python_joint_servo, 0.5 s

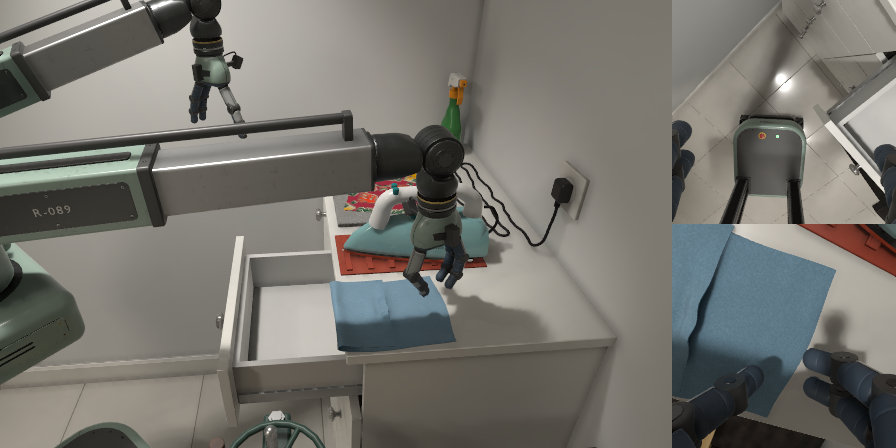R joints 41 92 265 -1 -87 -22, 585 -633 1009, 6 -6 -100, 94 -32 8, 28, tips 0 -23 146, 12 22 147, -12 22 147. L joints -24 106 202 0 -106 114, 596 -72 1154, 0 0 -100, 0 -100 0, 126, tips 0 75 145, 12 -74 147, -12 -74 147. Torso joints 715. Camera -22 -924 1546, 64 54 -54, 64 -77 0
right.servo_j([0.709, 1.613, 0.265, -0.009, -1.523, -0.378])
right.gripper.move(0.028)
right.move_thumb(0.000, -0.023, 0.146)
right.move_index(0.012, 0.022, 0.147)
right.move_middle(-0.012, 0.022, 0.147)
left.servo_j([-0.415, 1.854, 0.202, -0.001, -1.854, 1.986])
left.gripper.move(0.126)
left.move_thumb(0.000, 0.075, 0.145)
left.move_index(0.012, -0.074, 0.147)
left.move_middle(-0.012, -0.074, 0.147)
torso.move(0.715)

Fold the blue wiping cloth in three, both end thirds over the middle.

right.servo_j([0.710, 1.613, 0.276, -0.007, -1.541, 0.067])
right.move_thumb(0.000, -0.024, 0.146)
